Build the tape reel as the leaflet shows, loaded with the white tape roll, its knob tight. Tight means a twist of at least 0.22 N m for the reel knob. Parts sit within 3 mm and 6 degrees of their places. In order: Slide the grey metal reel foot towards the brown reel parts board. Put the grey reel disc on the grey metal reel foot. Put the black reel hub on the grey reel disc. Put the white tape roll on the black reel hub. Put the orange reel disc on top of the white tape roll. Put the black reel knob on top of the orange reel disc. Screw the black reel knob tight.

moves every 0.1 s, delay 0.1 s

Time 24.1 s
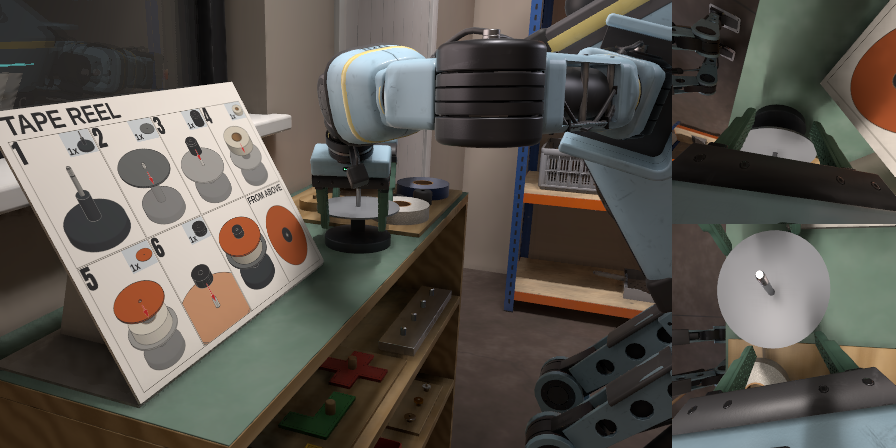C516 R513567519495594466401500514082e563521599 L507567482505594533401500515070e536510393

R502476525500503500500 L501458496496505502500e499487503
R502485537500504500500 L507464514495507502500e487480515
R502496547500504500500 L515476532494508502500e476476529
R501502552500503499500 L520489543494508502500
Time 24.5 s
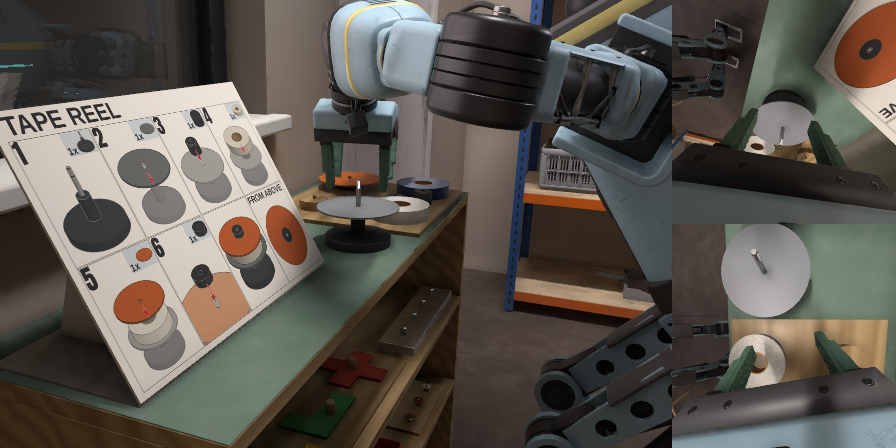C516 R514561534493594466402500520082e568518611 L511552487505596527403499524070e531503399

R501503552500503499500 L522496547494508502500
R502503551500504500500 L523501547495507502500
R502502551500504500500e524501531 L523502548496507502500e476480554
R502502551500504500500e524501528 L523504548496507502500
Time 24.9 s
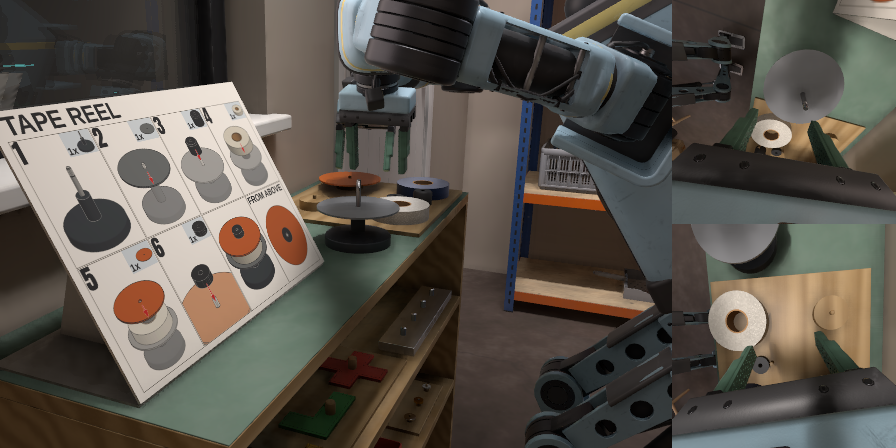C516 R515562559491594467403500526082e578519625 L522551510505598518407498536070e519495421

R502503551500503500500e523501525 L522506548496507502500
R502503551500503500500e522501522 L522510548496507501500
R501503551500504500500e522501520 L522513548495508501500
R501502551500504500500 L522514547495507502500
